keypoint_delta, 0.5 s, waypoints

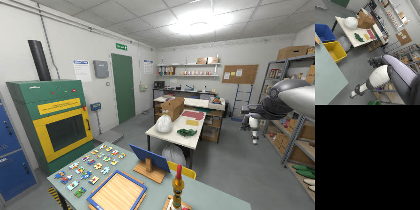R 343 227 362, 0 100 0, 30 0 96, 81, tips 13 -10 103, 18 89 104, 3 90 105, -11 90 102. Base. Head 17 17. Camera 739, 0 29 96, 100 0 0

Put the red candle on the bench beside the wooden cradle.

R499499498500500500500499500 B554533545
